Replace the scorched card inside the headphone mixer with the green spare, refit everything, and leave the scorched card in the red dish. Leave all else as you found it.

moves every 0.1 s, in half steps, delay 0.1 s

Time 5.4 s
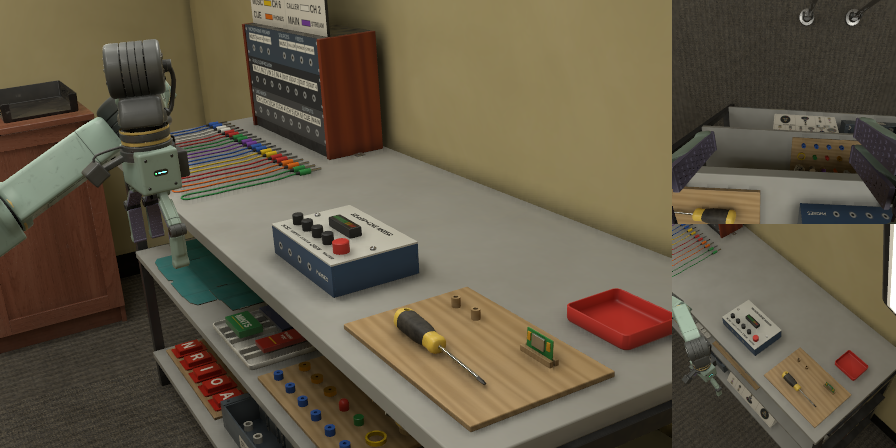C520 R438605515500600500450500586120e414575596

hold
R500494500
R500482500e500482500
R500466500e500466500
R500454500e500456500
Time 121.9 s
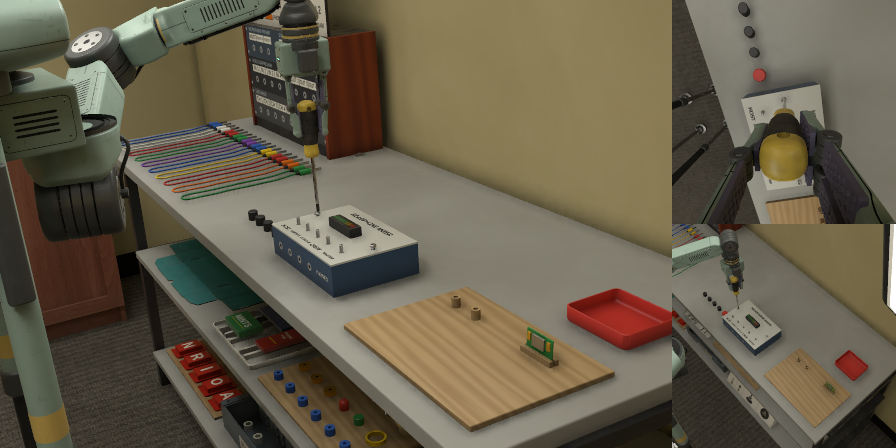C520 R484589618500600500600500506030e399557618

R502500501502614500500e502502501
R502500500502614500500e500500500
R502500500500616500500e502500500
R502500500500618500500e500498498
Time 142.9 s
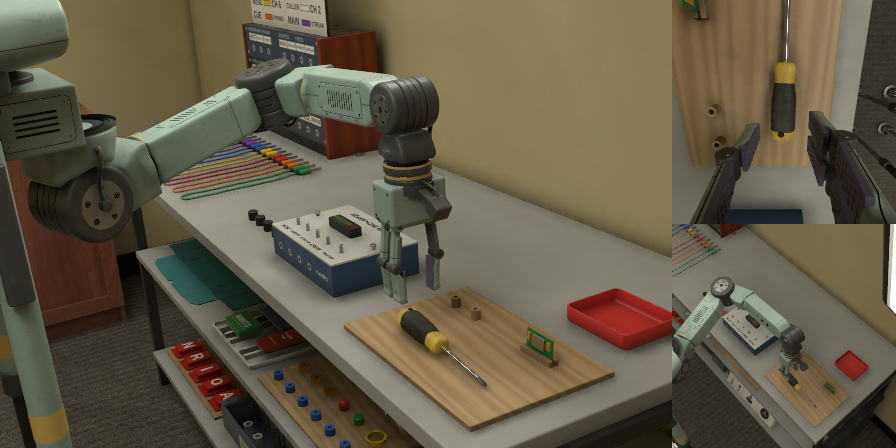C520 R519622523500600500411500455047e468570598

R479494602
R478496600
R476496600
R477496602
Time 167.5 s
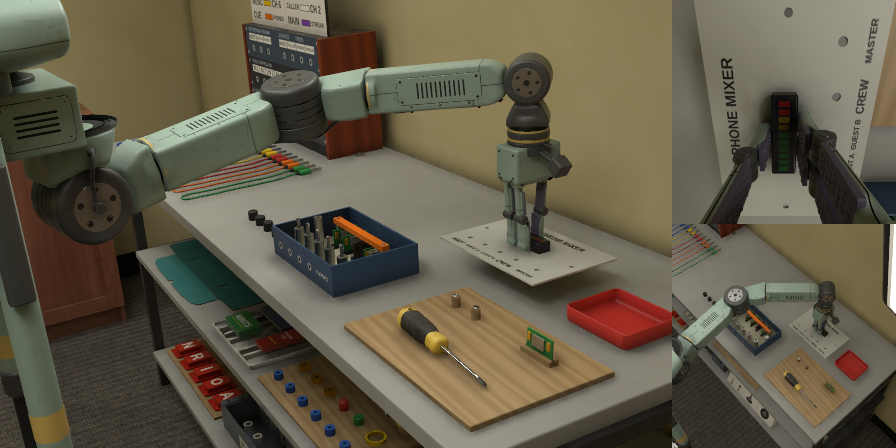C520 R570630565499600500411499455023e482574582

R499534502
R500520500
R500514500
R500508500
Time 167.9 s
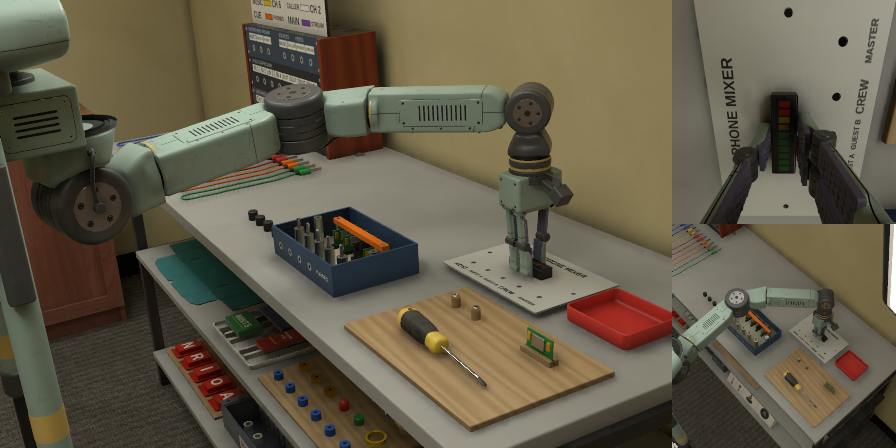C520 R570640565500600500411500455023e482579584

hold
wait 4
R498496500
hold
hold
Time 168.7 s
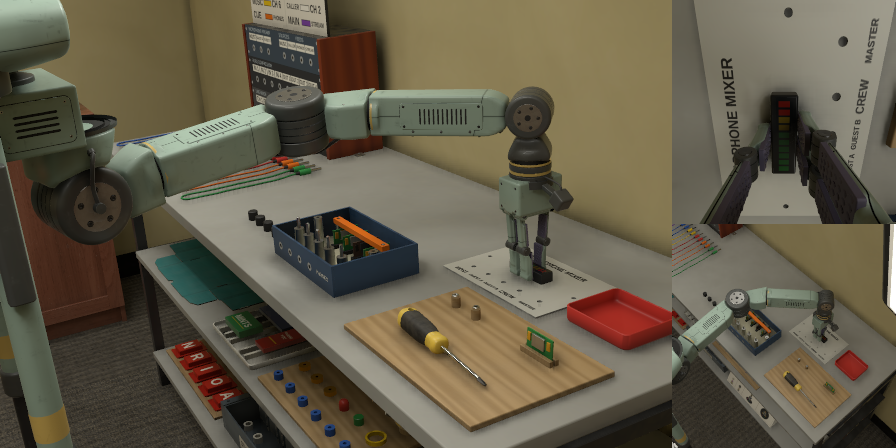C520 R570640565500600500411500454023e481579584

hold
R500500500500500500518
hold
hold
hold
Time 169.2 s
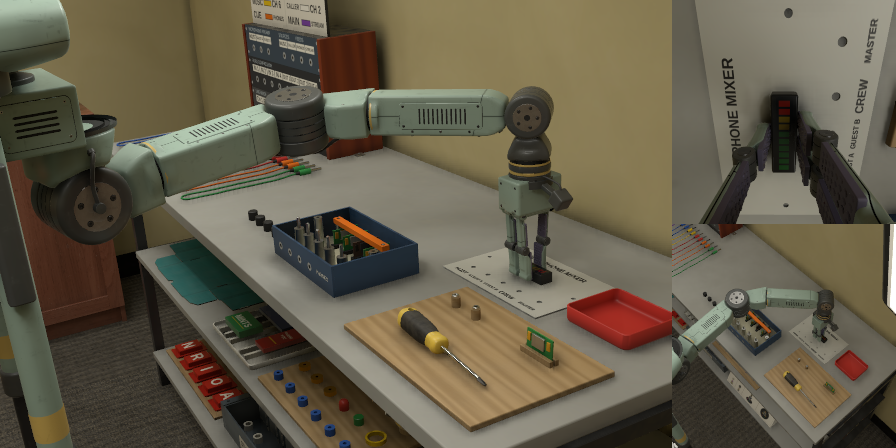C520 R570640565500600500411500454032e481579584

hold
hold
hold
hold
R500482500
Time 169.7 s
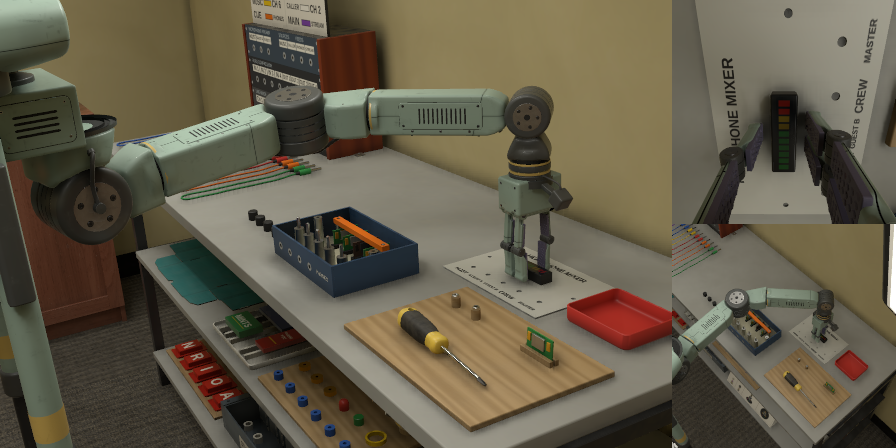C520 R570640565500600500411500454042e481579584

R498460500
R493432504
R481420509500500500488
R452438524
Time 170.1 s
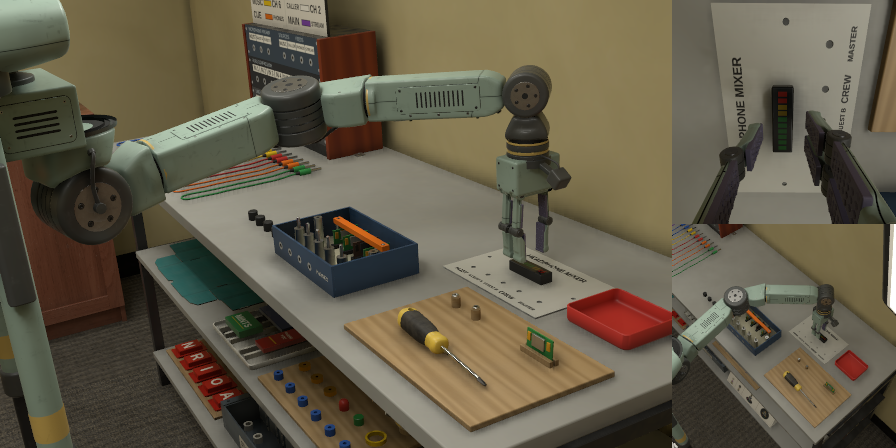C520 R569630566500600500411500454042e481575584

R423468539
R407486549
R403494550
R401496550
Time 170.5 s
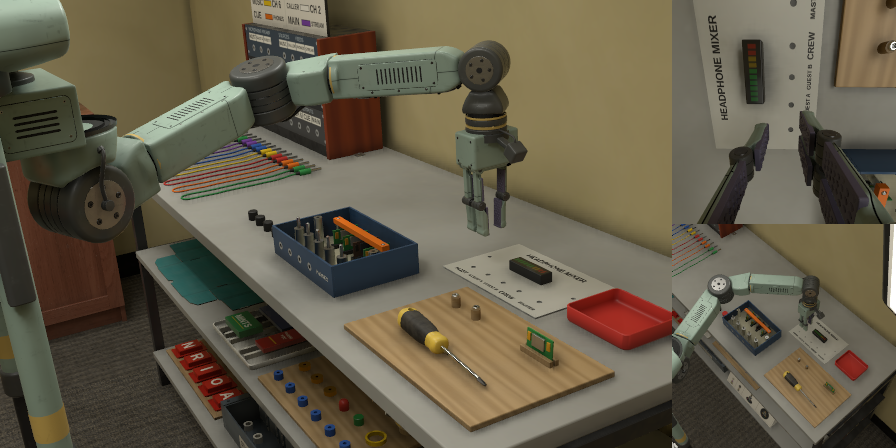C520 R549623575501600501411501454030e463568601

R403496550
R403494550
R401494550
R405496549
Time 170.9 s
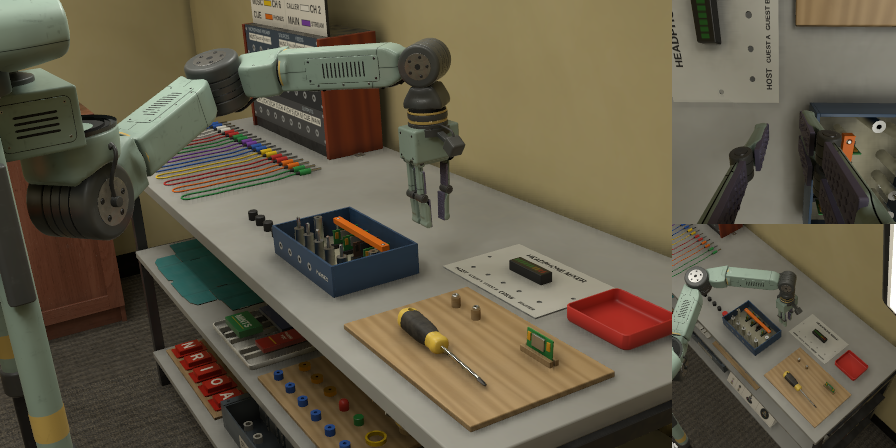C520 R529621585501600500411501454030e443566614

R403496550
R408494546e406506530
R416496543
R432498535
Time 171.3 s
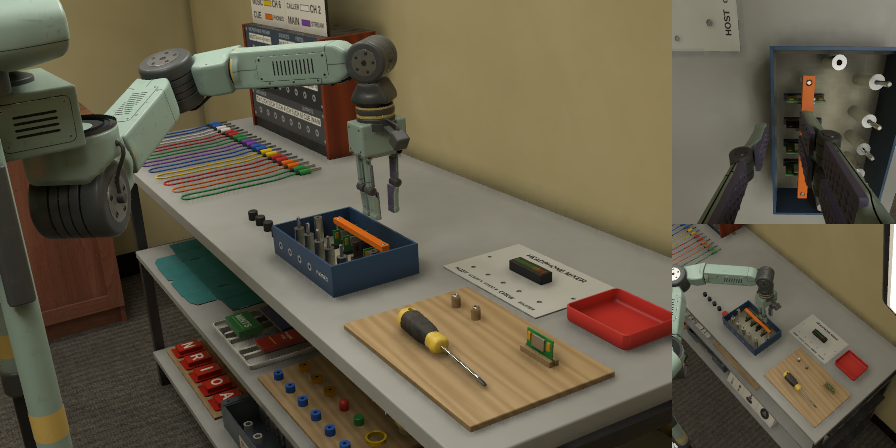C520 R509620595501600500411501454030e422566620

R458498520
R478500511
hold
hold
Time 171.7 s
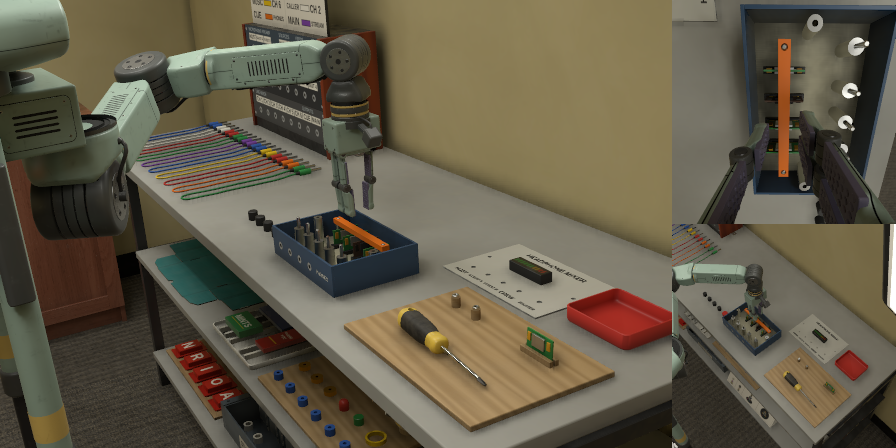C520 R503620598500600500411500454030e415567621

hold
hold
R500516500
R500534500
R500546500
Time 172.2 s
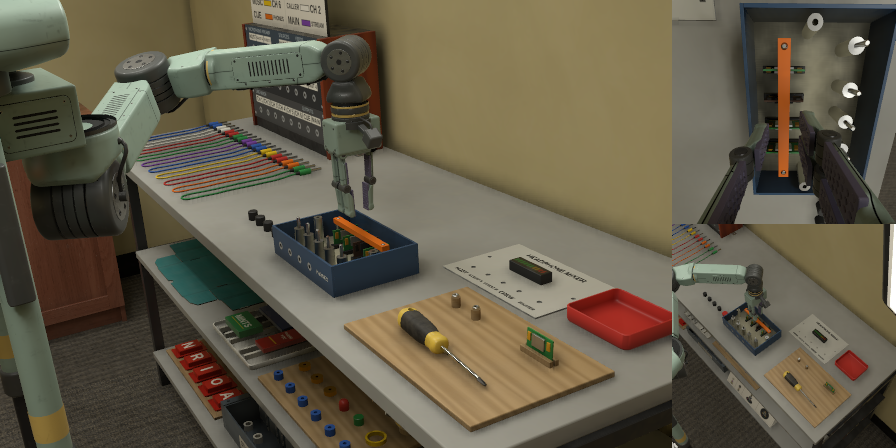C520 R503622598500600500411500454030e416568621

R502544500
R500534500
R500520500
hold
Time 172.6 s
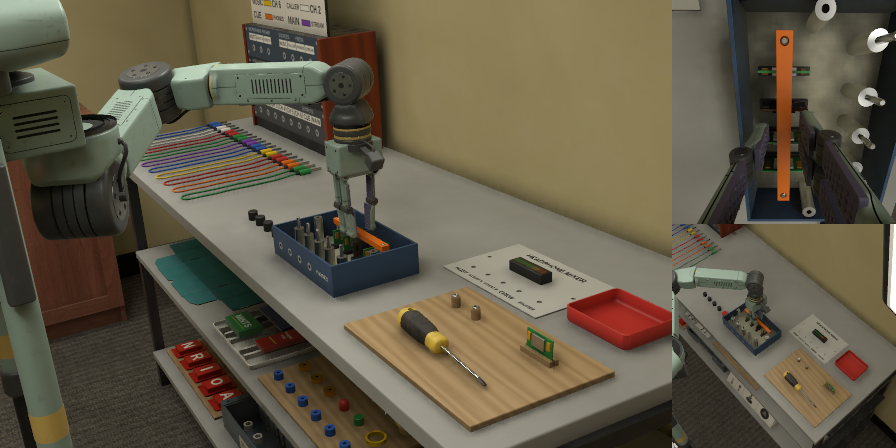C520 R503630598500600500411500455030e416572622

hold
R500500500500500500477
hold
hold
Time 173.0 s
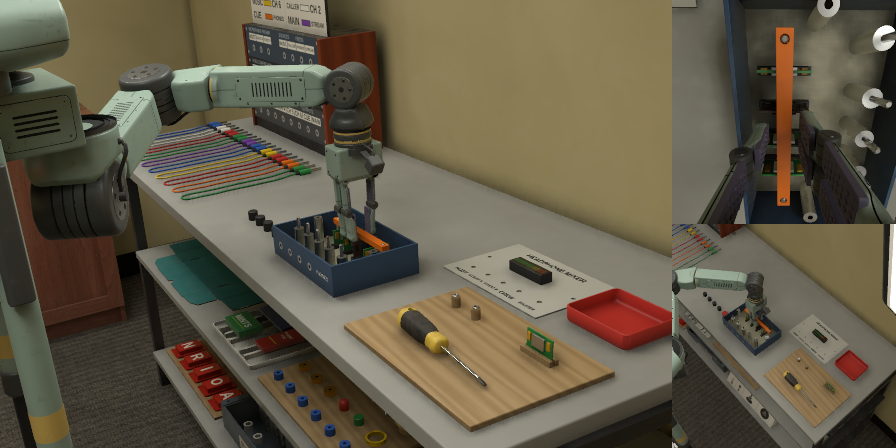C520 R503631598500600500411500455027e416572622

hold
hold
hold
hold
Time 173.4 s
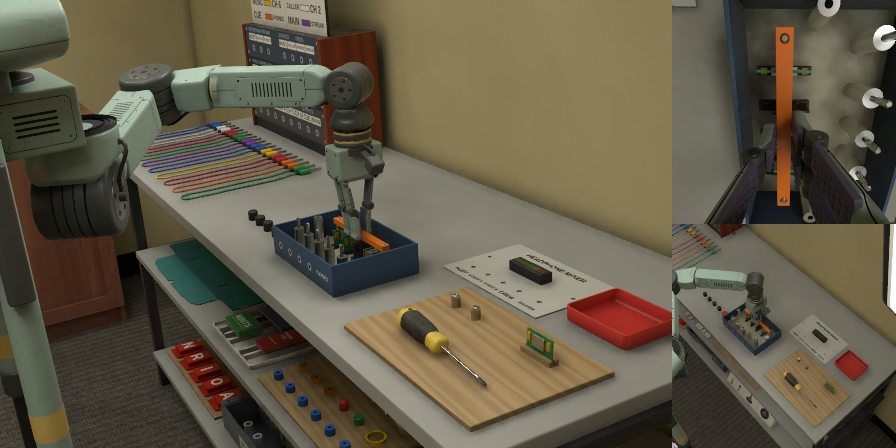C520 R503631598500600500411500454013e416572622

hold
hold
hold
R500492500
